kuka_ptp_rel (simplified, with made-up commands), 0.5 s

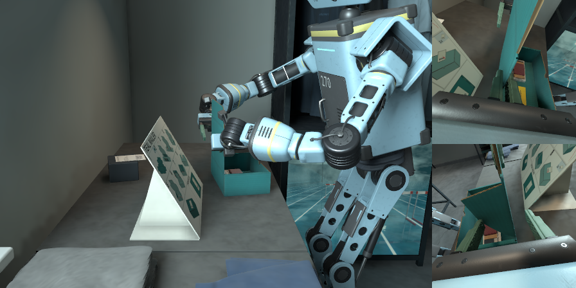R joints 66 41 -66 76 126 -63 -87, 501 -138 157, -8 87 -48, 100 9 0, 79. L joints 52 34 -48 89 100 -57 -63, 492 70 165, 7 -87 -48, -100 -8 0, 6. Torso joints 489. Base. Camera 640 1404 540, -9 -96 -26, -100 9 1

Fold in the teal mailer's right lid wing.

R: PTP_REL {A1 2.01, A2 -2.37, A3 -1.60, A4 -1.24, A5 -0.04, A6 0.83, A7 1.20}
R: GRIP(29.3)
L: PTP_REL {A1 0.11, A2 0.00, A3 -0.01, A4 0.08, A5 -0.09, A6 -0.05, A7 0.22}
L: GRIP(0.2)
